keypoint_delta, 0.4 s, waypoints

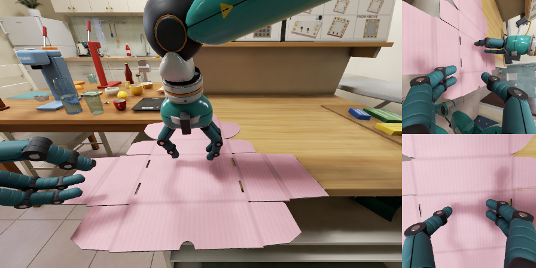R -20 207 277, 4 97 25, 100 -5 2, 62, tips 0 -40 145, 12 39 146, -12 39 147. L -184 163 161, 72 54 44, 63 -77 -9, 45, tips 0 31 146, 12 -30 147, -12 -31 147. Base. Head 0 30. Camera 1063, 0 50 87, 100 0 0

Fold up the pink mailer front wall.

R499514499495501500504501501i500500500m500500500 L478529441522425481559456477t500500500i500500500m500499500 B500500500
